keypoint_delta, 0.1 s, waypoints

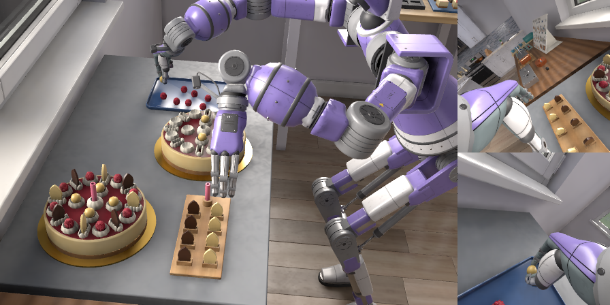R -172 919 1645, 0 100 0, -45 0 89, 8, tips 16 31 125, 15 64 125, 6 44 74, -10 40 65. L 14 773 979, 1 100 0, 8 0 100, 96, tips 15 12 123, 21 -106 124, 4 -106 125, -13 -107 122. Base. Camera 1756, 2 59 81, 100 -4 0

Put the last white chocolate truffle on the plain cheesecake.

R521455429499500507501501490t500505499i500496499m500500496r500501497 L501500500499500500498499500
